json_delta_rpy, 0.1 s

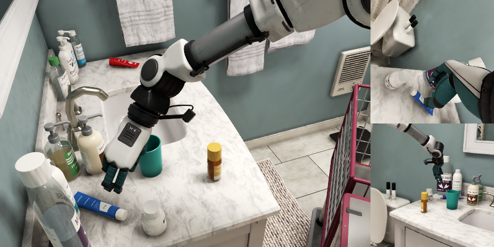R 448 -725 137, 0 -35 -94, 100 -1 0, 46, tips 15 17 124, 24 77 125, 6 77 125, -10 40 66. Camera 793 -383 617, -71 -37 -60, -42 90 -6

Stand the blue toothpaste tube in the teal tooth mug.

{"arm": {"position": {"x": 6.0, "y": -6.5, "z": -14.5}, "rotation": {"roll": -1.8, "pitch": 0.2, "yaw": 0.0}, "grip": 0.47}}
